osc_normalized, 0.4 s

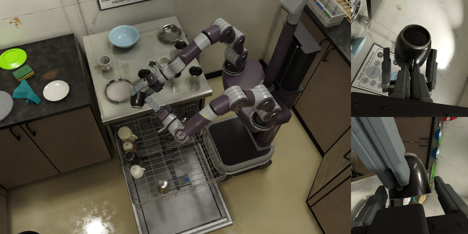R 658 -1 1070, 87 12 -48, 44 25 86, 91. L 619 40 1067, 45 -87 20, 28 35 89, 8. Base. Camera 753 857 2241, -16 -50 -85, -95 31 0

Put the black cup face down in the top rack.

[-0.039, -0.001, 0.019, 0.000, 0.000, 0.000, -0.94, -0.003, 0.002, 0.002, 0.001, 0.007, -0.001, 0.99, 0.000, 0.000, 0.000]
